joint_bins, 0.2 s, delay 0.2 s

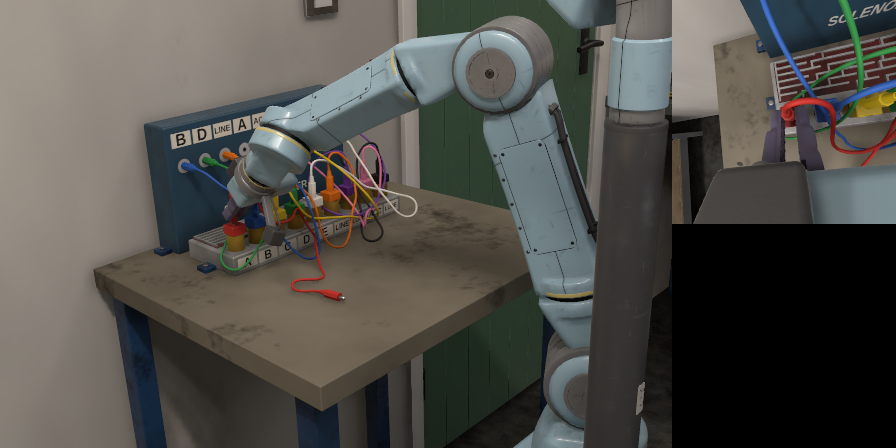R joints -29 12 -10 105 -38 25 38, 599 147 100, 72 1 -69, 1 -100 -1, 11. Torso joints 295. Camera -374 836 504, 69 -64 -34, -70 -72 -5

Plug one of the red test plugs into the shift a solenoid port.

128 128 129 128 129 129 127 0 128
